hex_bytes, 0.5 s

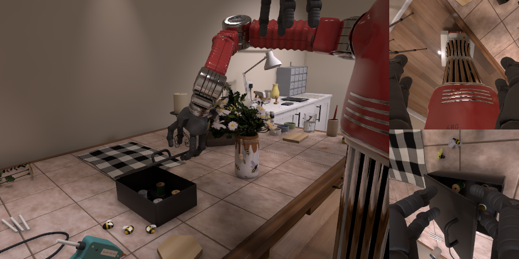R -46 268 776, -35 87 36, 61 50 -61, 45, tips 18 -30 147, 18 30 147, -18 30 147, -18 -30 146. L 156 -53 483, 0 100 0, 0 0 100, 126, tips 18 74 147, 18 -74 147, -18 -74 147, -18 74 147. Camera 448, -1 26 97, 100 2 0

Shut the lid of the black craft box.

803A69A44800800800A46800800800800800800800800800800800800800800800800800800000800800800800800800800800800800800800
